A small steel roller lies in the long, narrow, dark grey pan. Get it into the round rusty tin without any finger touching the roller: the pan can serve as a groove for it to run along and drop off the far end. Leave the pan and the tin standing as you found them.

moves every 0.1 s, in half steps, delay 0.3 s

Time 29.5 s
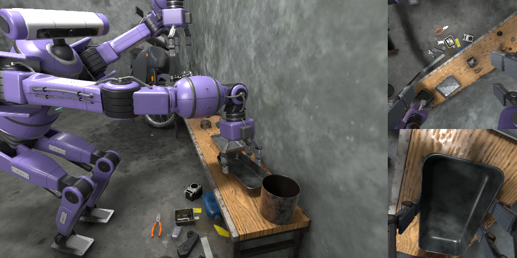C524 R536604405509598481591500543101e452536388 L483518483500600500521500598128e449489553

hold
R500498500
R500482500
R498460499
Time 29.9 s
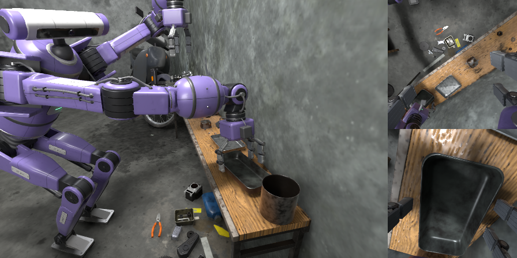C524 R536604405509598481591500542128e452536388 L483518483500600500521500598128e449489553

R495434497
R490420498e493452477
R481424498
R476440495
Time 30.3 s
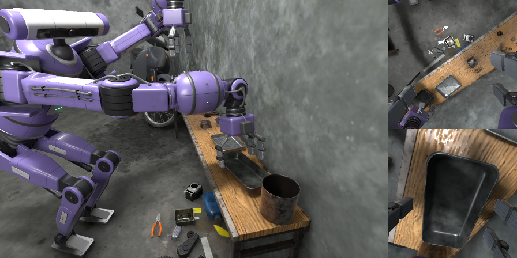C524 R536598405509598481591500542128e452534387 L483518483500600500521500598128e449489553

R485470495
hold
hold
R500500500
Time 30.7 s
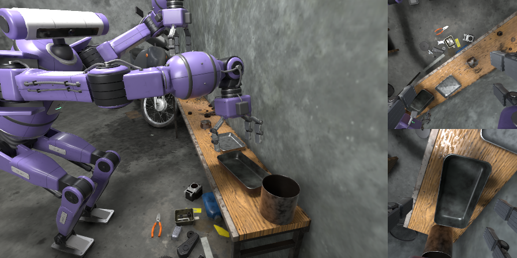C524 R532583404510598481590499543128e450525380 L483518483500600500521500598128e449488553

hold
hold
hold
hold
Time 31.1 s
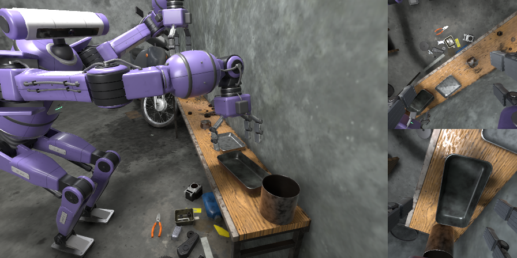C524 R532583404509598481591500543128e450525380 L483518483500600500521500598128e449488553

hold
hold
hold
hold
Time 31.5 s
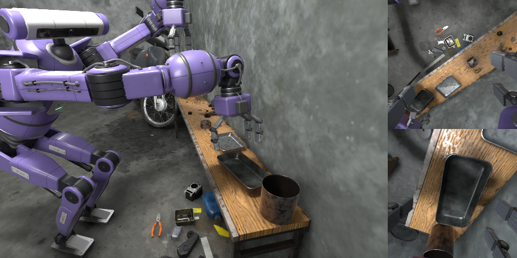C524 R532583404509598481591500543128e450525380 L483518483500600500521500598128e449488553

hold
hold
hold
hold
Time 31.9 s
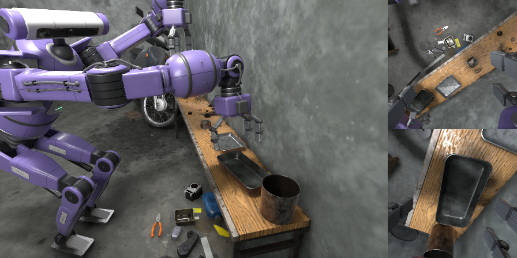C524 R532583404509598481591500542128e450525380 L483518483500600500521500598128e449488553

done
